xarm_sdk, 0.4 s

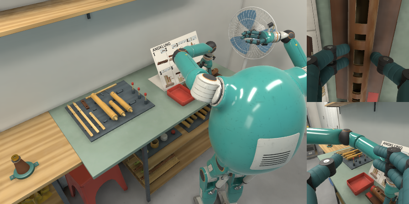R 383 -117 397, 9 100 1, 100 -9 1, 46, tips 0 -32 145, 12 31 146, -12 31 146. L 553 25 56, 12 2 -99, -87 -48 -12, 31, tips 0 27 145, 12 -20 146, -12 -21 146. Base. Camera -679 563 961, 74 -11 -66, -16 -99 -2
right.set_servo_cartesian([383.3, -116.9, 397.1, 41.9, -89.2, -137.4])
right.set_gripper_position(308)
right.move_thumb(0.0, -31.9, 145.5)
right.move_index(11.5, 30.9, 146.4)
right.move_middle(-11.5, 30.9, 146.4)
left.set_servo_cartesian([552.6, 25.3, 55.9, -173.3, -2.2, -61.4])
left.set_gripper_position(206)
left.move_thumb(0.0, 27.2, 145.4)
left.move_index(11.5, -19.9, 146.4)
left.move_middle(-11.5, -21.1, 146.5)
base.move(0.0, 0.0, 0.0)

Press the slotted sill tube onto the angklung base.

right.set_servo_cartesian([383.5, -117.3, 397.0, 40.6, -89.2, -136.0])
right.set_gripper_position(309)
right.move_thumb(0.0, -31.6, 145.4)
right.move_index(11.5, 31.2, 146.5)
right.move_middle(-11.5, 31.2, 146.5)
left.set_servo_cartesian([552.8, 25.5, 47.9, -173.3, 0.1, -61.8])
left.set_gripper_position(105)
left.move_thumb(0.0, 22.0, 144.0)
left.move_index(11.5, -15.5, 145.2)
left.move_middle(-11.5, -16.7, 145.2)
